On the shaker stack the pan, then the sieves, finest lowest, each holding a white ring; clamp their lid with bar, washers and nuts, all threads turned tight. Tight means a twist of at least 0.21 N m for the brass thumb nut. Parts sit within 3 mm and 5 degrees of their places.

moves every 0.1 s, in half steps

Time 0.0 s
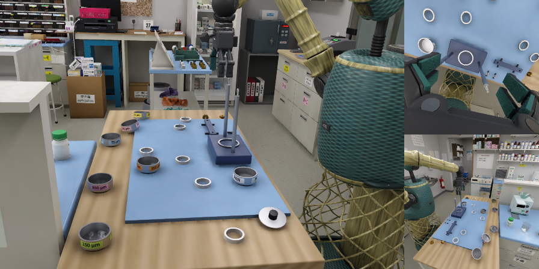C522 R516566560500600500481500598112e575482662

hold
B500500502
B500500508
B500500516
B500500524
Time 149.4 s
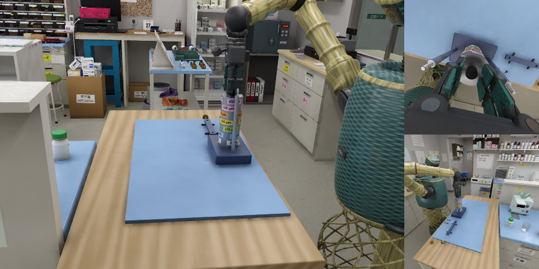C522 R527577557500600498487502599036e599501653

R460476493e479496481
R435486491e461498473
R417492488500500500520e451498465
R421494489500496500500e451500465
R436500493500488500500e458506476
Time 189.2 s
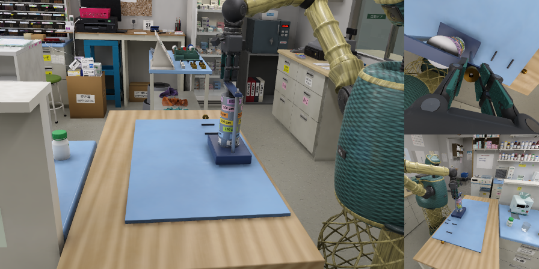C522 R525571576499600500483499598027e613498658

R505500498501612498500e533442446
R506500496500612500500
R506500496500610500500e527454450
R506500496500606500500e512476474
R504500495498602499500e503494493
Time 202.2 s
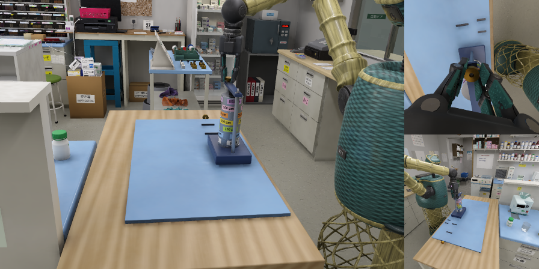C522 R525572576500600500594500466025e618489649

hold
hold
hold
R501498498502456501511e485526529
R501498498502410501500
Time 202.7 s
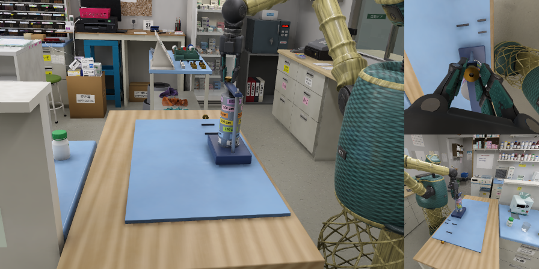C522 R525572576499600501599501483034e618489649

R500500500501392498500e466560556
R500502500501390498500
R501500498501392498500e467558548
R501498498500394500500
R500500500500392500500e470550536
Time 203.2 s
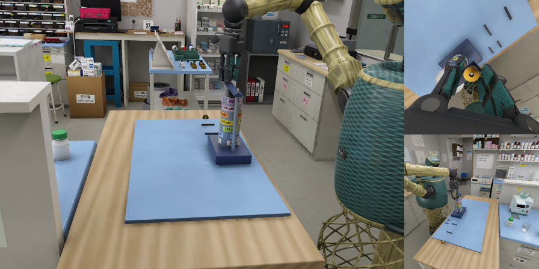C522 R525572576499600501574500568036e609504662

R500500500501392498500
R501500498501392498500e473546526
R501500498501392498500
R501500498500392500500e475542521
R501500498500392500500
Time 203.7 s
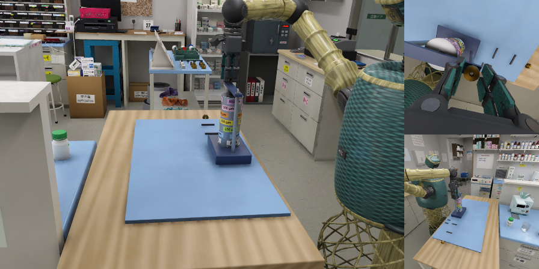C522 R526572576500600500472500596036e602516668

R500502500500392500500e477538515
R501500498503392499500
R501500498503392499500e479532511
R501498498500392500500
R501500498500392500500
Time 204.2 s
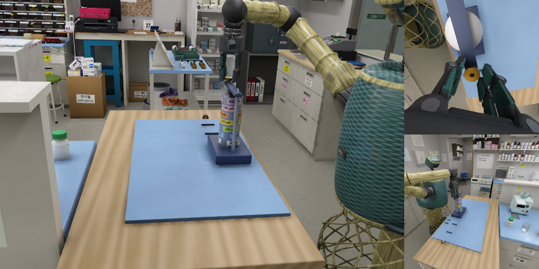C522 R526572576500600500404499528036e597525672

R500500500501392498500e481530510
R501500498501392498500
R501500498500392500500
R503500499500392500500e485528507
R501500498500392500500
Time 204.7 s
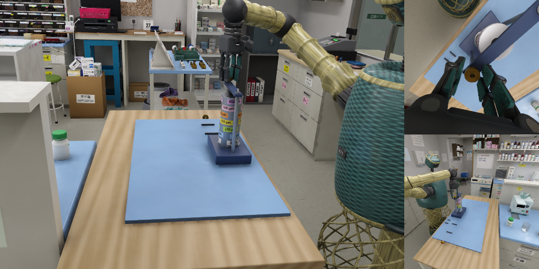C522 R526572576500600500426500433036e593532674

R498500499502392501500
R500500500502392501500e484524503
R503498499501392498500
R501500498501392498500
R499500497500392500500e484524503
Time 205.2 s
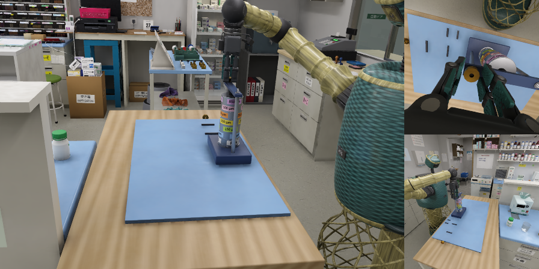C522 R526572576500600501517501401036e589538675

R501500498500406500486
R500500500500480500500
R500500500500562500500
R503498499500602500500e510484497
R503498499500610500500
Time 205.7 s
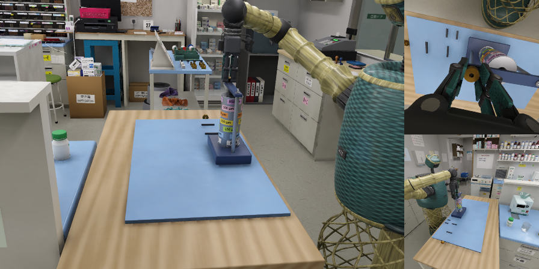C522 R525572576500600500494500400025e589538675

R503498499500610500496
R503498499500610500500
R503498499500610500500e514478497
R502500501500610500500
R502500501500610500500
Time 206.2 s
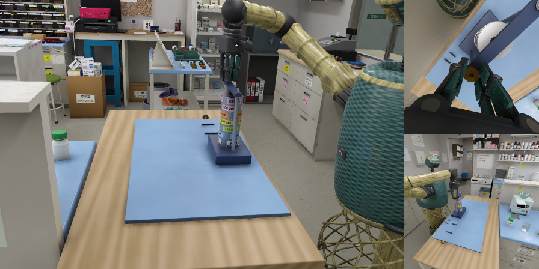C522 R525572576500600500412500452025e592532674

R502500501500610500500e515474493
R502500501500610500500
R502500501500610500500e515474493
R502500501500610500500
R502500501500610500500e519470490
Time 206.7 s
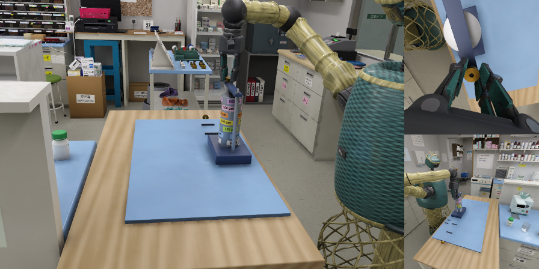C522 R525572576500600500413500549025e597525672

R502500501500610500500
R502500501500610500500e520468486
R502500501500610500500
R502500501500610500500e519464484
R502500501500612500500
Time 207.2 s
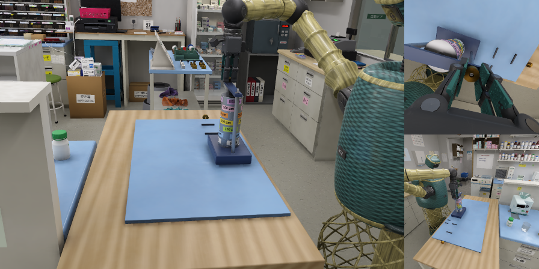C522 R525572576499600500495500600025e602516669

R502500501500610500500e523460479
R503500499500610500500
R503500499500610500500e525456473
R503500499500610500500
R503500499500610500500e528450466
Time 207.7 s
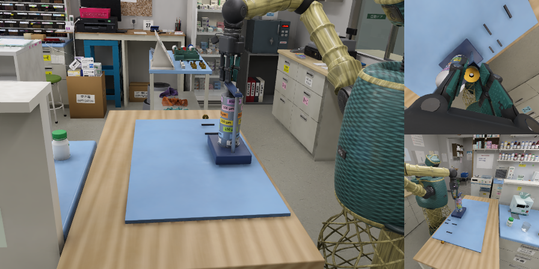C522 R525572576499600501582500557025e609504662

R501500498500610500500
R501500498500610500500e531446456
R501500498500610500500
R500500500500602500500e532446448
R500500500500564500500
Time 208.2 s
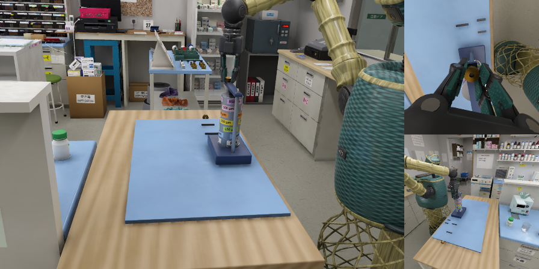C522 R525572576500600501594500466025e617490650

R500500500500524500500
hold
hold
R501500498500456500511e486526527
R501500498500410500500e471550549
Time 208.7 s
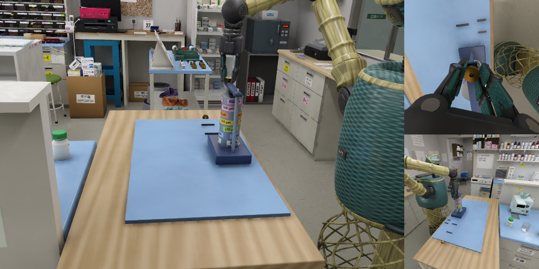C522 R525572576500600501599500483032e617490650

R500500500500392500500e466558556
R500500500500392500500e466556549
R501500498501392498500e467554541
R501500498503392499500e470552536
R500500500500390500500
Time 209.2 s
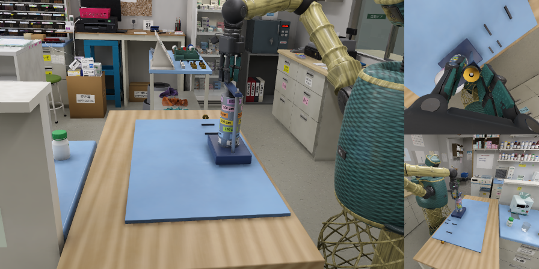C522 R525572576500600501567499575036e608505662

R500500500500392500500e474546529
R501500498501392498500
R501500498501392498500e474542522
R501500498500392500500
R500500500500392500500e478540519
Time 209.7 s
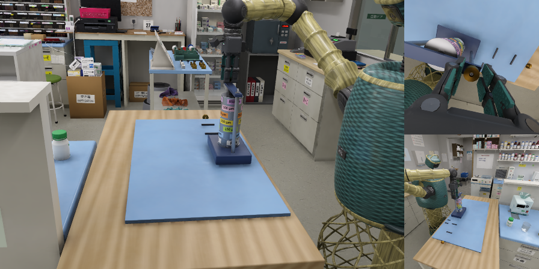C522 R526572576500600500472500596036e602516669

R501500498502392501500
R501500498503392499500e478534513
R501500498501392498500
R500500500501392498500
R500500500500392500500e483530511
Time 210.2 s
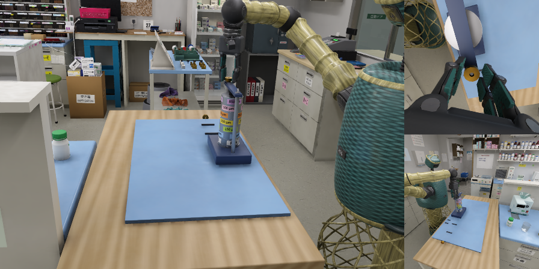C522 R525572576500600501404500528036e597525672

R501498498500392500500
R501500498500392500500e482530508
R501500498500392500500
R501500498501392498500
R501498498502392501500e483526504
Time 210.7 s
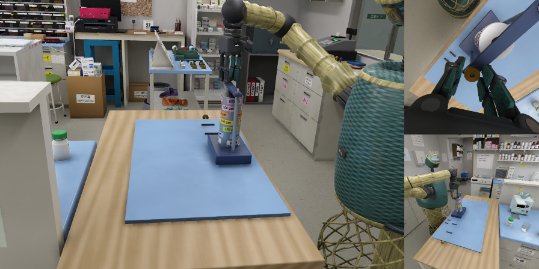C522 R526572576500600501425500433036e592532674

R501500498502392501500
R500502500501392498500
R501500498501392498500e486522503
R501498498500392500500
R501498498500392500500e486526503
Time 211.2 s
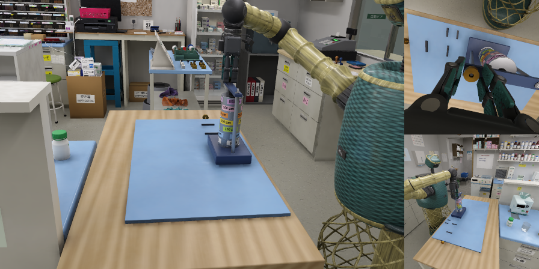C522 R526572576500600501517501401036e589539675

R501500498500406500482
R500502500500480500500
R500500500500558500500
R503498499500596500500e510480497
R503498499500606500500
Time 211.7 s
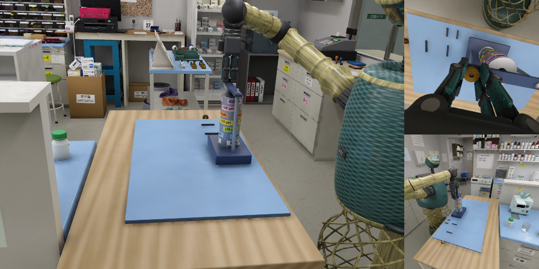C522 R525572576500600500497500400025e588539675

R503498499500608500500
R503498499500606500490e512480496
R503498499500604500500
R502498501500606500500
R502498501500608500500e515476495
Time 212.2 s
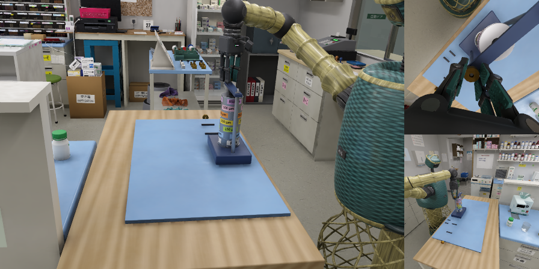C522 R525572576500600501415500447025e592532674

R502498501500610500500
R502498501499612502500e517474494
R502498501499612502500
R502498501500612500500e518472492
R502498501500610500500
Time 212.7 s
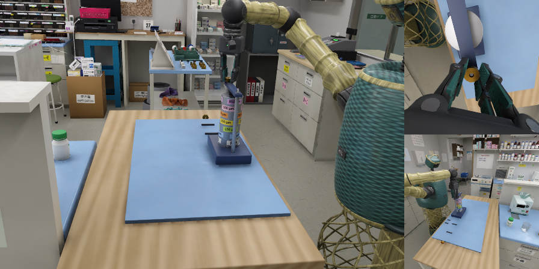C522 R525573576500600501410500544025e596526672

R502498501500612500500e519470490
R502498501500612500500
R502498501500610500500e520466486
R502500501500610500500
R502500501500612500500e523464485
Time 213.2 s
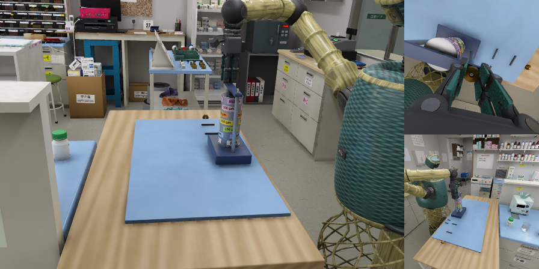C522 R525573576500600501490499600025e601517669

R502500501499612502500
R502500501499612502500e525460479
R502500501500612500500
R502500501500612500500e528454472
R500500500500614500500
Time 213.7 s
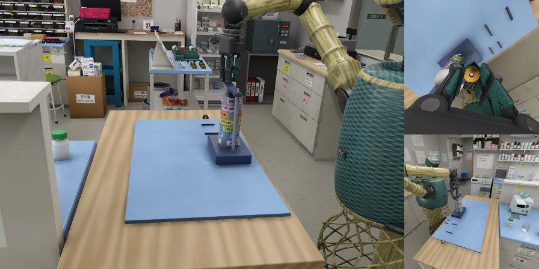C522 R525573576500600501579500562025e608506663

R500500500500588500500e523460472
R500498500500546500500
hold
hold
hold
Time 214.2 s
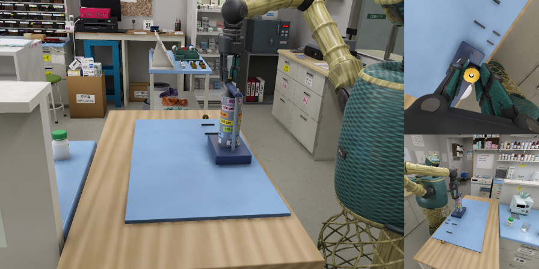C522 R525573576500600500593500537027e611501659

hold
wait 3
R501498498500522500500e494514511
R503498499500540500500e487526518
R501498498500532500500e490520515
hold
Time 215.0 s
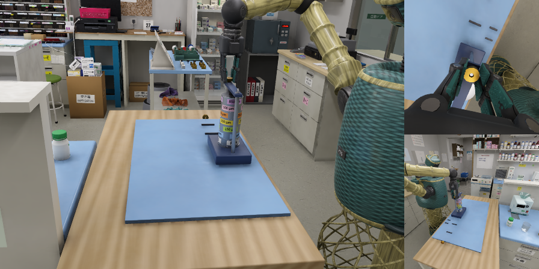C522 R525573576500600501598500519025e609504662

hold
R500498500500522500500e494514511
R500498500500540500500e494514511
R500498500499532502500
hold
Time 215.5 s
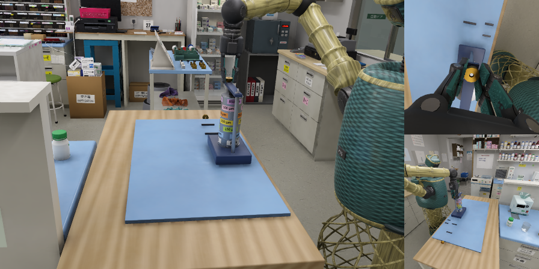C522 R525573576500600500600500500025e608506663

hold
R500498500500522500500
R500498500500540500500e509482488
R500498500502532501500
hold
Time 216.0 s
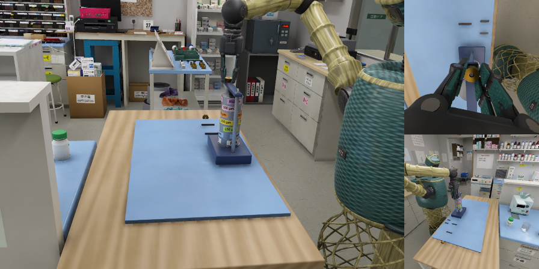C522 R525573576500600501598500482025e609504662

R502498501500506500500
hold
R500498500500504500515
hold
hold
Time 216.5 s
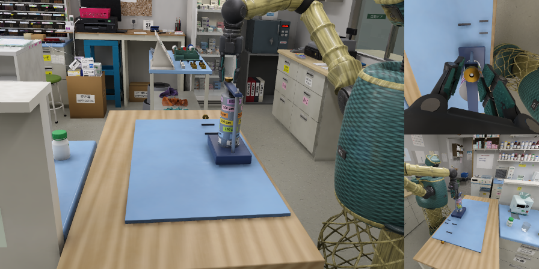C522 R525572576500600501598500480040e609504661

hold
R501496498
R503482499
R502466501
R498462510e509500504
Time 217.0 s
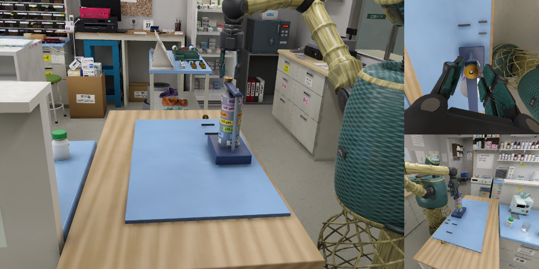C522 R526568576500600501598500480040e611502661

R495468524497500501512e511512515
R489482551491498501500e513546545
R485492575484496503500e511590579
R480500593479494505500e518612590
R478502605474492505500e531610582
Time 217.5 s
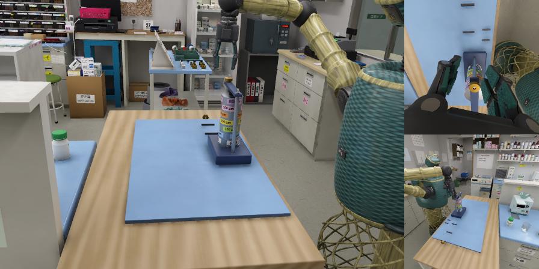C522 R522564592498599490598500482052e614519675

R480502606473490505500e532610574
R478504603471490504500e521626570
R478514603469490503500e511640562
R478526605467490503500e520622548
R482538600467490503500e527598536
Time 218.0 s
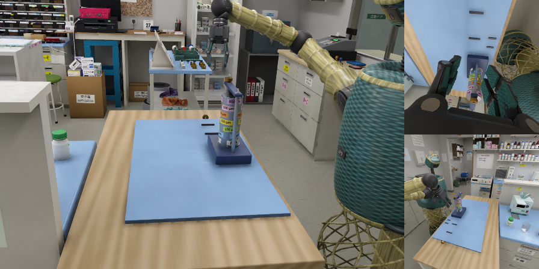C522 R516568623497591458600500492052e621552693

R483548590469490503500e526584527
R483562579468490501500
R482572570468490501500
R484576566468490501500
R487580568466490500500
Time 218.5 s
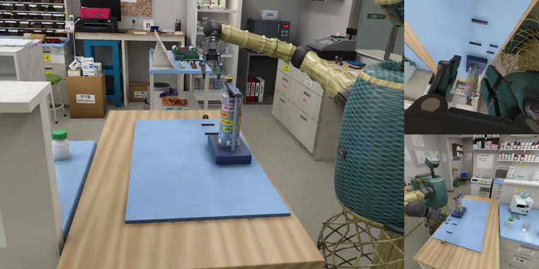C522 R511586644502573432600500502052e626571698

R487582568466490500500
R485582567468490499500
R485582567471490498500
R487582563471492498500
R489586553471492498500
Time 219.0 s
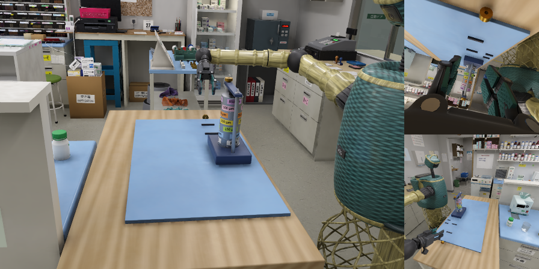C522 R508609664509549413599500511052e623575698

R492590540474492496500
R494584517480492497500
R499572497485494499500
R503550482492498499500
R505532476
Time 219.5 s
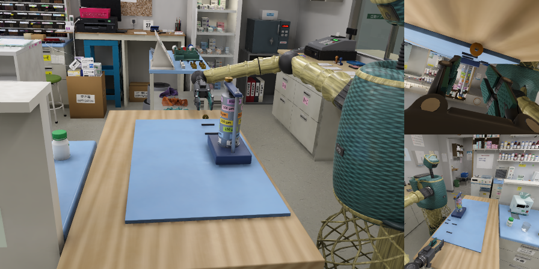C522 R507629668515534407599500516052e613576696

R503512480
hold
hold
hold
hold
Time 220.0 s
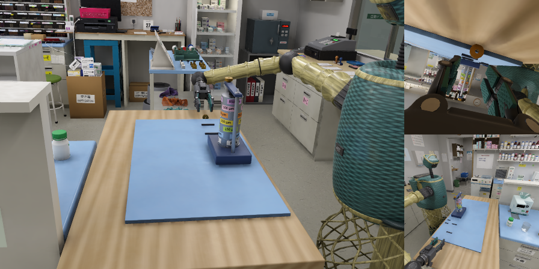C522 R507630666515535407599500516052e614576696

hold
R503504499
hold
hold
hold
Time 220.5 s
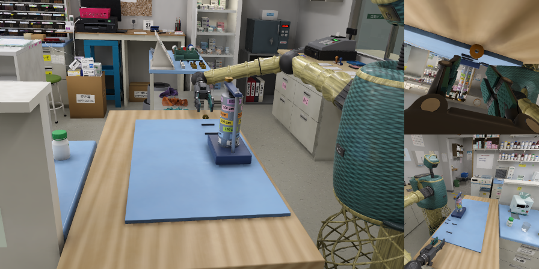C522 R507630666515535407599500516052e614576696

R503514493500500500494
R503524486
R503530482
R502530484
R503526486
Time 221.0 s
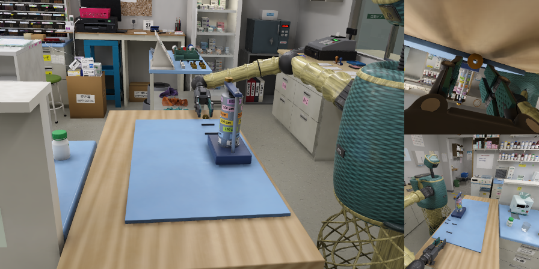C522 R507636662515535407599500516046e613577696

R504518491
R502508494
R501504496
R501502498500500500473
hold
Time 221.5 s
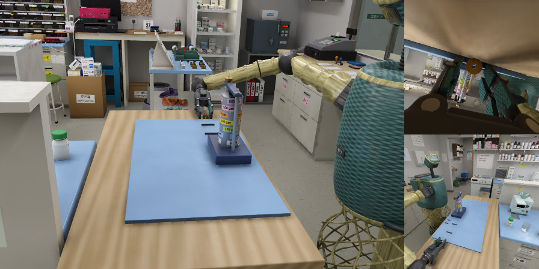C522 R508638661515534407599500516034e612577696

hold
hold
R502498501
R500486506
R498470512502498501500
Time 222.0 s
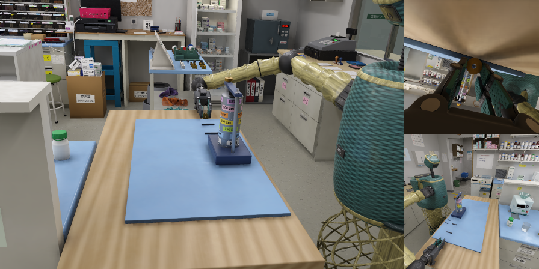C522 R507636662515535407599500516027e612577696

R495446513506492500500
R492428504512486502500
R489416479519480505500e474466488
R485412454526476505500e468460484
R484418434525474507500
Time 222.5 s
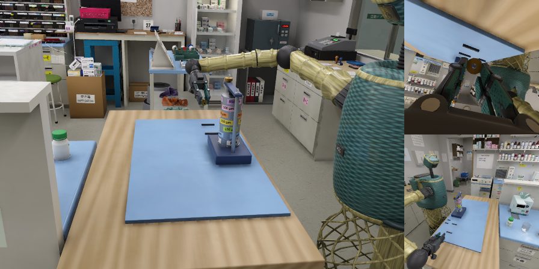C522 R504616659527549417595500531027e608569693

R485426426524474509500
R486432422524474509500
R488436425526474512500
R486442429523474513500
R487446433523474513500
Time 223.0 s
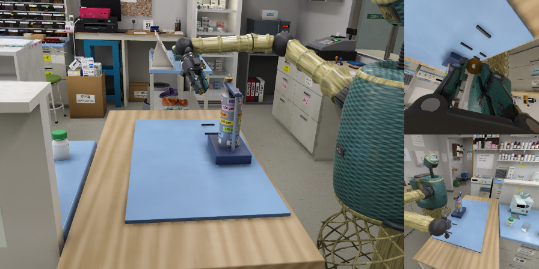C522 R501599640539569439584500554027e599553686

R487448437522474515500e471462474
R488448442520474516500
R487450448518476515500
R486452452517476517500
R489454455516474519500
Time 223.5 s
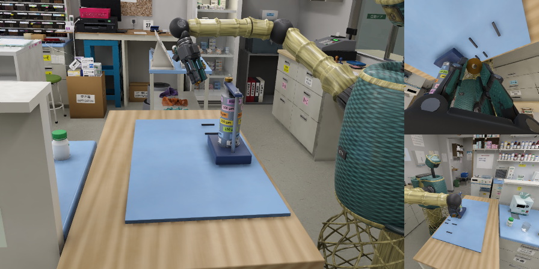C522 R497585623539584463569500572027e591539677

R489454449516474519500e483458470
R490448434518474522500e484458468
R496450426518474522500e489456468
R501456423515476523500
R507462426512476524500
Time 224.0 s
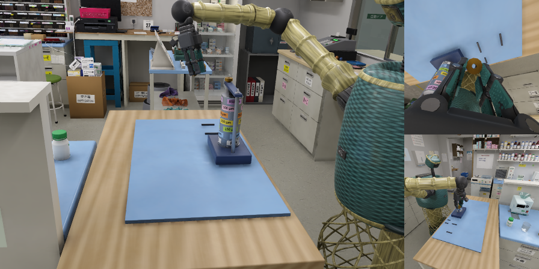C522 R495572605527595485550499587027e588527668

R512472430511474523500
R517476425511474523500e503470482
R523482417511474523500e505476487
R529488417508474524500e509476488
R532494420505474526500e512478490
